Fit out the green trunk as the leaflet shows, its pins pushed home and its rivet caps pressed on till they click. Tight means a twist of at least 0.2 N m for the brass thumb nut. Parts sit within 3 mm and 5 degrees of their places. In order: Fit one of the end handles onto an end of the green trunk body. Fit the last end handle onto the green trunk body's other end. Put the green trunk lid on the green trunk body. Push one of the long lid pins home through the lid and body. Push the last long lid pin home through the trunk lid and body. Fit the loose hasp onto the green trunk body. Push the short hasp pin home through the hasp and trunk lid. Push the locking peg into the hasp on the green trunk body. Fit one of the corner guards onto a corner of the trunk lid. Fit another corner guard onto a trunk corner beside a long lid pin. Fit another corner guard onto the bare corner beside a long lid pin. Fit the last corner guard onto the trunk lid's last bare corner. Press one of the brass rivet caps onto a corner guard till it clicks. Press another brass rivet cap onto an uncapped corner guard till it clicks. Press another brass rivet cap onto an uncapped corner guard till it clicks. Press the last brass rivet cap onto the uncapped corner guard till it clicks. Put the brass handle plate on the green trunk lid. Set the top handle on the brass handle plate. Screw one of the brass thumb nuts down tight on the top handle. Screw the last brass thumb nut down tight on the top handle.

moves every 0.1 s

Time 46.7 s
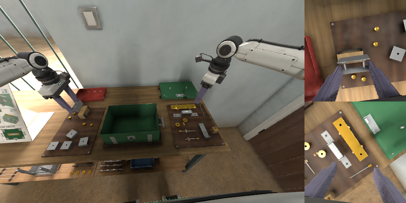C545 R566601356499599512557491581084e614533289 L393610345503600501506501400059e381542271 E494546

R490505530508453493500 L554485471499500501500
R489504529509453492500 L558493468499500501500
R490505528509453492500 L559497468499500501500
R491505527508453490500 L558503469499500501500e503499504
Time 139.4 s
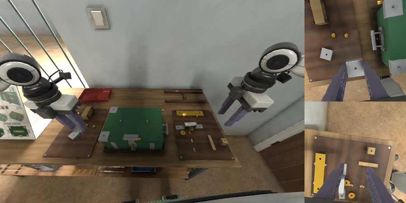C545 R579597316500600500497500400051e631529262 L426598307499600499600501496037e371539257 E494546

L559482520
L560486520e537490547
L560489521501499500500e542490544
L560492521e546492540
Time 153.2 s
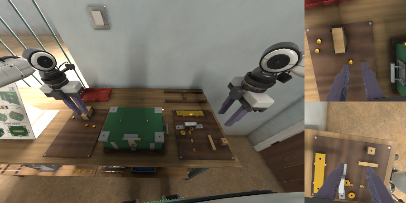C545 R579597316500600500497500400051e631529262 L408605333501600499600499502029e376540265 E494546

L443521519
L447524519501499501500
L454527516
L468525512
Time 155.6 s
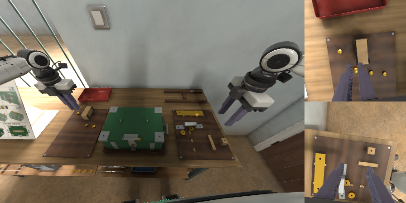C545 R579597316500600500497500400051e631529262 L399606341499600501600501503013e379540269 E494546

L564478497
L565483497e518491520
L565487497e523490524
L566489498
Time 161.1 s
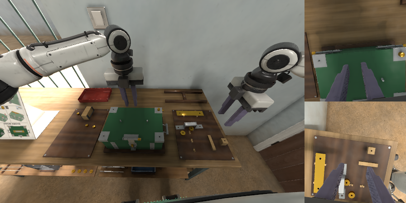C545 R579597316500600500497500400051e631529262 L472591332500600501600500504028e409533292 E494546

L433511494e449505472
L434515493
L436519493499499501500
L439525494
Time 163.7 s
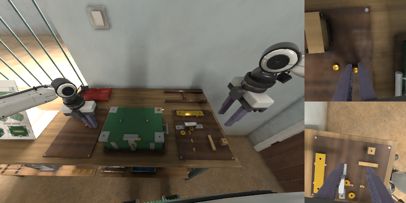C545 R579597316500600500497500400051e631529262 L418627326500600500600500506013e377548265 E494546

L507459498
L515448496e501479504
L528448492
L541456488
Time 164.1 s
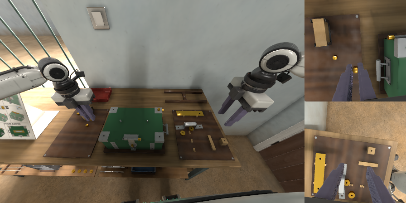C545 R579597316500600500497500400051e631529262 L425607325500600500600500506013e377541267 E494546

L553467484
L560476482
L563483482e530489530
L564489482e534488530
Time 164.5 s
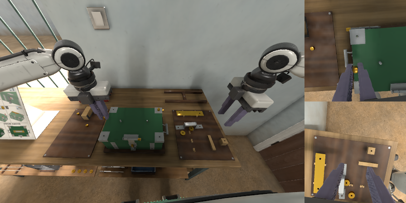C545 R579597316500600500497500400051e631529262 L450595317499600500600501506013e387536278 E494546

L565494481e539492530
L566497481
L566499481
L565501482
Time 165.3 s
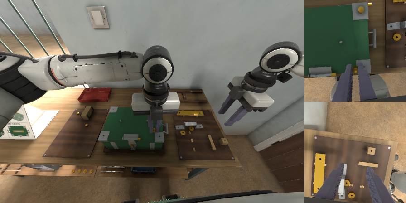C545 R579597316500600500497500400051e631529262 L503595302499600500600501506013e429533298 E494546

L514506496
L504502499
hold
hold
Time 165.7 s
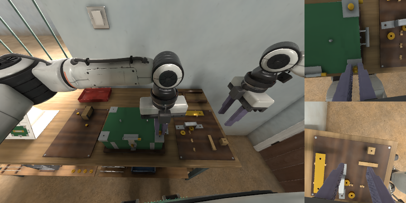C545 R579597316500600500497500400051e631529262 L507597301500600500600500506013e432534298 E494546

L500501500
L500503499501501501500
L499504498
L499504498
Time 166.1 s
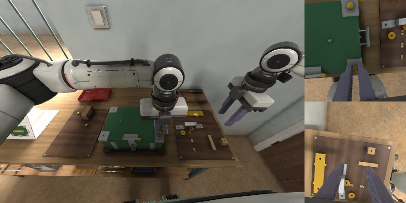C545 R579597316500600500497500400051e631529262 L507598300499600501600501505013e432534298 E494546

L500505499
L500505499
L500505500
L500505500
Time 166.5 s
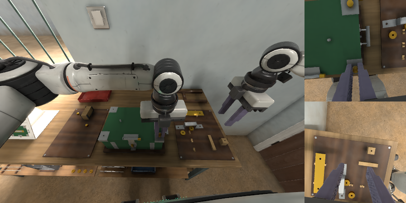C545 R579597316500600500497500400051e631529262 L507600300499600501600501505013e432536298 E494546

L500505500
L500505500
L500505500
L500505500e500499500
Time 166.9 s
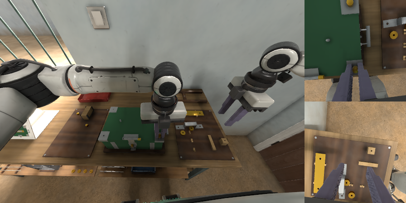C545 R579597316500600500497500400051e631529262 L507602300499600501600501505013e432537298 E494546

L500507500
L500509500
L500509500
hold
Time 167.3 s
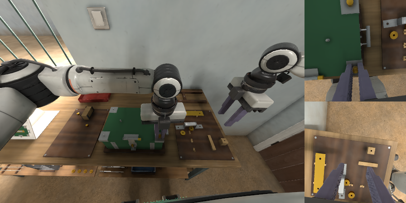C545 R579597316500600500497500400051e631529262 L507603300500600501600500505013e432537298 E494546

hold
hold
L500504500
L500501500500500500516
L500500500
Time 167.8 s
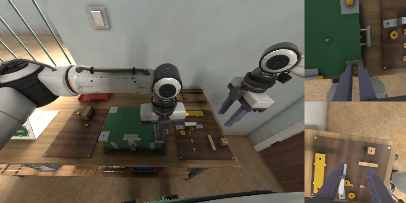C545 R579597316500600500497500400051e631529262 L507603300499600501600501505013e432536298 E494546

hold
hold
hold
hold
L499498500
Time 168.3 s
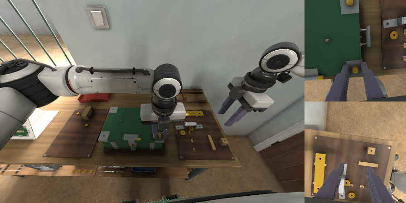C545 R579597316500600500497500400051e631529262 L507603300500600501600500505029e432536298 E494546

L498490501
L495482502
L481482506
L465486511
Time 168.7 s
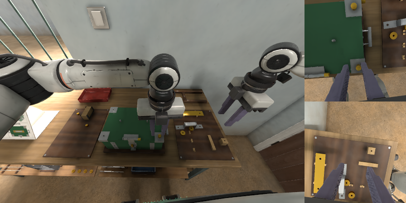C545 R579597316500600500497500400051e631529262 L503597301500600501600500505029e428534298 E494546

L450490515
L441493517499499500500
L437497518e447500479
L437500519e449500475
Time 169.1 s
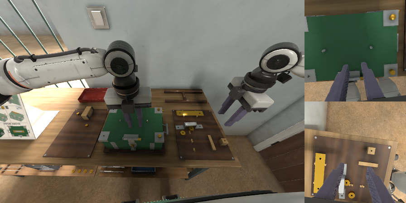C545 R579597316500600500497500400051e631529262 L479594308500600500600500506029e406534291 E494546

L438501519500499501500
L437503519
L437506519500499501500
L438509519
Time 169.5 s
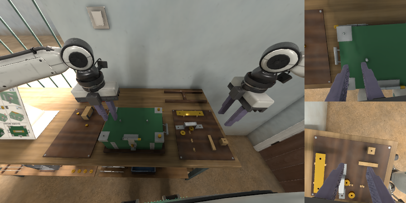C545 R579597316500600500497500400051e631529262 L452595317500600500600500507029e388536278 E494546

L439512518500498501500
L439516518e477506474
L440521518e482505477
L444527517e486507481
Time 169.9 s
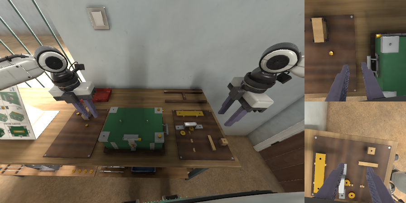C545 R579597316500600500497500400051e631529262 L425602325500600500600500509029e377539267 E494546

L452535515501499500500
L462540512
L477537507
L491528503
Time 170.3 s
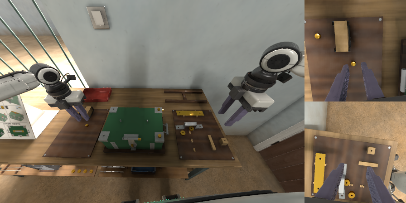C545 R579597316500600500497500400051e631529262 L408618330501600500600499510029e375544263 E494546

L498515502
L500505501
hold
hold
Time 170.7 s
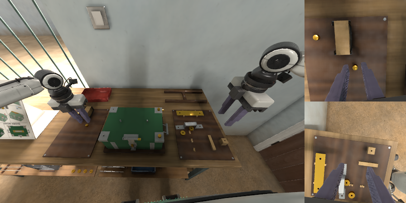C545 R579597316500600500497500400051e631529262 L408622330500600500600500510029e375546263 E494546

L500507497
L500514495500499501500
L500517496
L500516499500500500472
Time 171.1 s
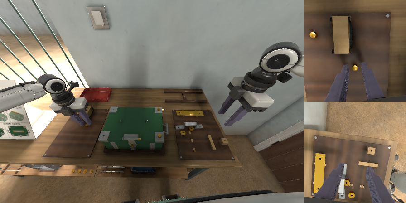C545 R579597316500600500497500400051e631529262 L408626329499600500599501510029e375547262 E494546

L500510500
hold
L500500500
hold
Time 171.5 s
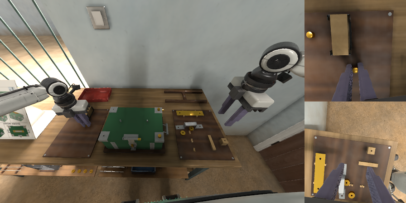C545 R579597316500600500497500400051e631529262 L408629329499600500599501510013e375548262 E494546

hold
L500498500
L500490500
L502479501
L510468502e501486504
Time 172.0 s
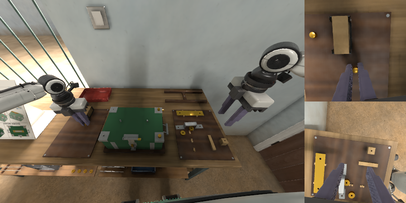C545 R579597316500600500497500400051e631529262 L408624329499600501599500510013e374547262 E494546

L520460504499500500500
L533459507
L542462509
L549467511
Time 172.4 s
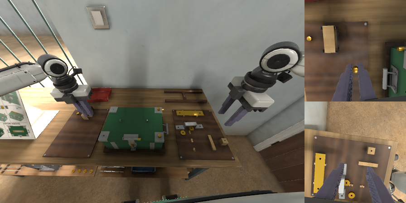C545 R579597316500600500497500400051e631529262 L421607331499600500599501510013e379541269 E494546

L552472511
L551479511e529487528
L548484510e529488525
L537492508e525496520
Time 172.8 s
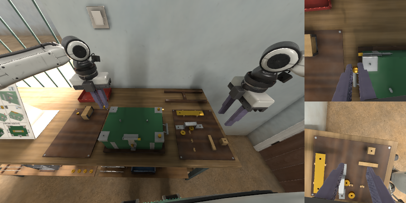C545 R579597316500600500497500400051e631529262 L443597336499600500599501510013e392536282 E494546

L525498505
L513501503
L504501501
hold
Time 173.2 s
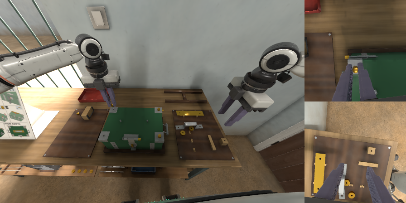C545 R579597316500600500497500400051e631529262 L450597338499600500599501510013e397536285 E494546

hold
hold
L500502499
L499504498
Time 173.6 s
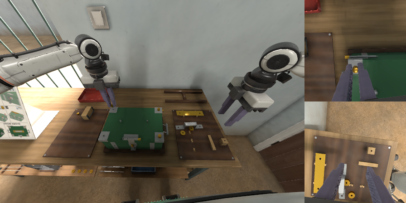C545 R579597316500600500497500400051e631529262 L450597337500600500599500510013e396536285 E494546

L499505498
L499504499
L500504499
L500505500
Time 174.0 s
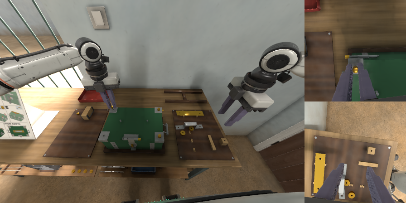C545 R579597316500600500497500400051e631529262 L449599337500600500599500510013e396537285 E494546

L500506500
L500505500
L500505500
L500505500
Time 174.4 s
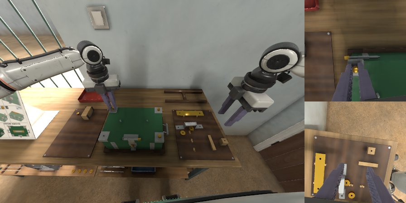C545 R579597316500600500497500400051e631529262 L449602337500600500599500510013e396539285 E494546

L500506500
L500506500
L500508500
L499509500
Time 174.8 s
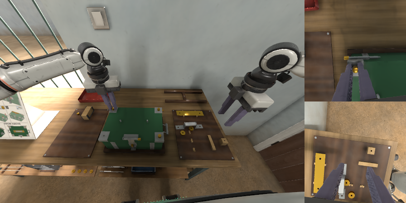C545 R579597316500600500497500400051e631529262 L449602337500600500599500510013e396539285 E494546

L499510500500500500500
hold
hold
hold
L500505500
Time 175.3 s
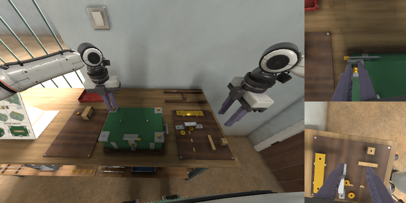C545 R579597316500600500497500400051e631529262 L449603337500600501599500510013e395539285 E494546

L500501500500500500515
L500500500
hold
hold
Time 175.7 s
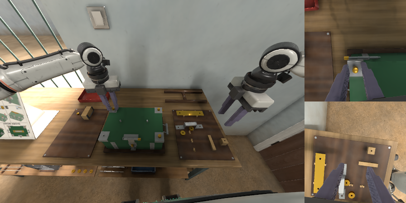C545 R579597316500600500497500400051e631529262 L450602337500600501599500510028e395539285 E494546

L500498500
L499489500
L495480501
L482484504
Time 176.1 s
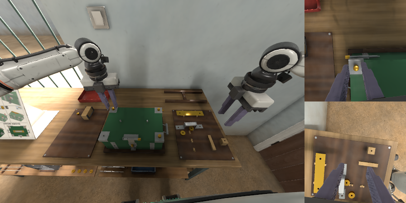C545 R579597316500600500497500400051e631529262 L449598337500600501599500510028e395537284 E494546

L466493507e486495489
L450504510499499500500e481500485
L440511512e479503481
L435517513500499500500
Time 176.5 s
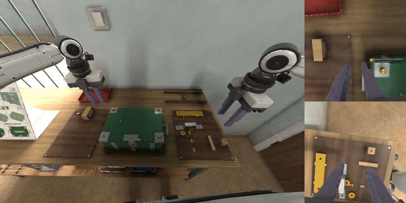C545 R579597316500600500497500400051e631529262 L429599341500600500599500511028e388537278 E494546

L435519513500498500500
L437521514
L438525513501499501500
L441528512501499501500
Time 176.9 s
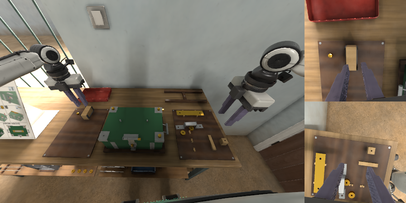C545 R579596316500600500497500400051e631529262 L401607347501600500599499513028e383541274 E494546

L448531510e502510501
L465531508501499501500e504509503
L482526505
L494515502
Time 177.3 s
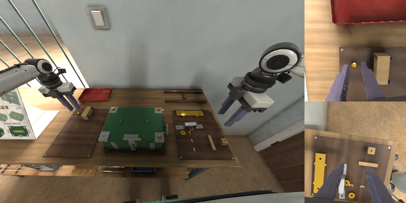C545 R579597316500600500497500400051e631529262 L385620350501600500599499514028e384546275 E494546

L499505501
hold
hold
L500507499
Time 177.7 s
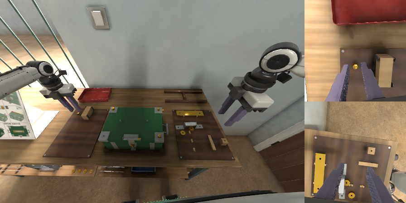C545 R579597316500600500497500400051e631529262 L384622350500600501599500514028e384546275 E494546

L501514498499500500500
L501518499
L501516500500500500472
L500510500
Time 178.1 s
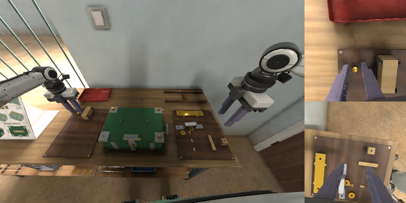C545 R579597316500600500497500400051e631529262 L385628349500600500599500514028e385550275 E494546

hold
hold
hold
hold
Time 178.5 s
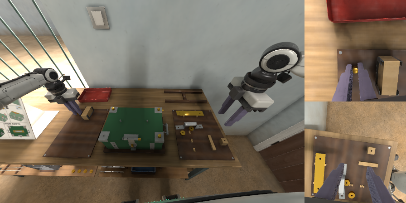C545 R579597316500600500497500400051e631529262 L385629349500600500599500514013e385550275 E494546

R499500501500498500500 L500498500
R496502507500491500500 L500489499
R491505514500481500500 L503478497
R488509519500469500500 L513469490
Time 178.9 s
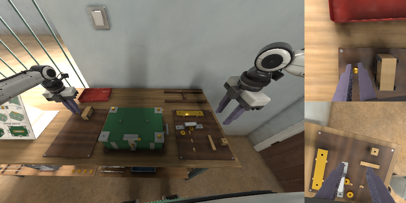C545 R577598319500600500511500401051e629528265 L385624349500600500599500515013e384548274 E494546

R487511521500459500500 L526464482e484482484
R487511520500454500500 L537465473
R489510518501453500500e488496518 L544470467
R491510516501453500500e490498515 L547475464
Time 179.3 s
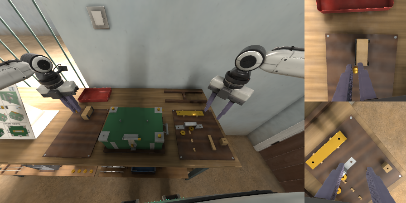C545 R572603328500600499570499428051e624526275 L400610338499600501599501514013e377541266 E494546

R492509514501453500500e491500513 L549479463
R492509512500453500500e491500512 L551482463
R492508512500452500500 L551484462
R492508512500452500500 L551485462
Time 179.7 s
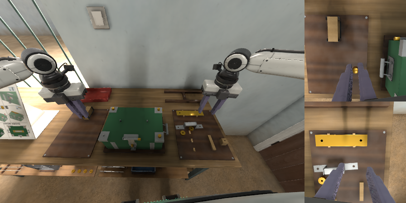C545 R568606333500600499600500492051e620527281 L421601322499600501599501514013e375539263 E494546

R493508512501453500500 L552487462
R493509512501453500500e491503511 L551490464
R492510513500452500500e489500512 L547493466
R491511514500452500500 L536498473
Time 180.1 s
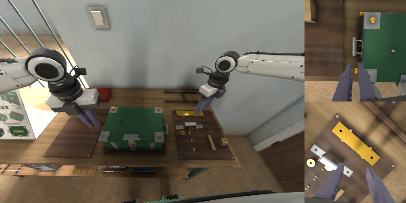C545 R565611339500600500580500559051e615528286 L442597307499600501599501515013e378537268 E494546

R491512515500453500500 L525501481
R489515517501454500500 L514502491
R488518518501457500500 L505501497
R491518515501466500500e486507513
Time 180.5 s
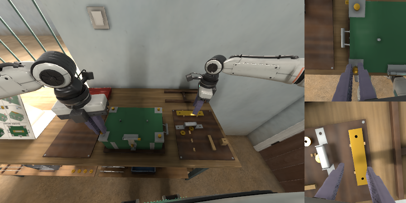C545 R560617346500600499525501597051e609532292 L449597302500600500599500515013e381537271 E494546

R494515511501476500500e489503509
R497509505501488500500e495503504
hold
hold
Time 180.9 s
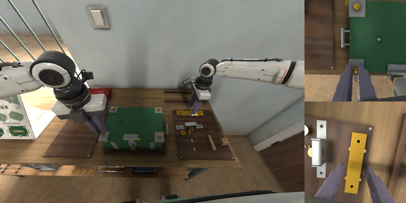C546 R559621349500600500502500600051e606533295 L449597302500600500599500515013e380537271 E494546

R501500500500500500500
hold
hold
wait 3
R500500499
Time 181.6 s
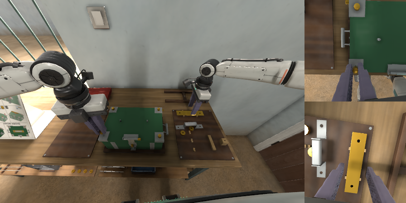C545 R559621349500600500502500600051e606533295 L449597302500600500599500514013e381537271 E494546

hold
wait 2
L500501500
L500503499
L501505499
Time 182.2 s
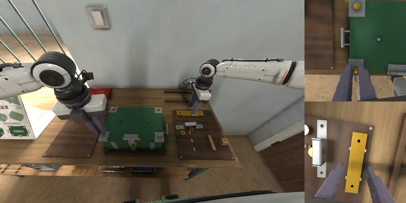C545 R559621349500600500502500600051e607533294 L449598302500600500599500514013e380537271 E494546

L501506499
L500506499
L500506499
L500506500
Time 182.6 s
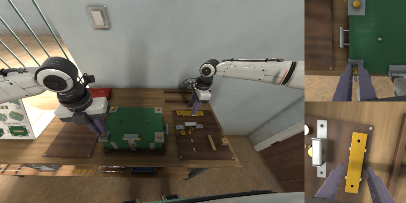C545 R559621349500600500502500600051e607533294 L449600301500600500599500514013e380538271 E494546

L500506500
L500506500
L500506500
L500506500e501499501
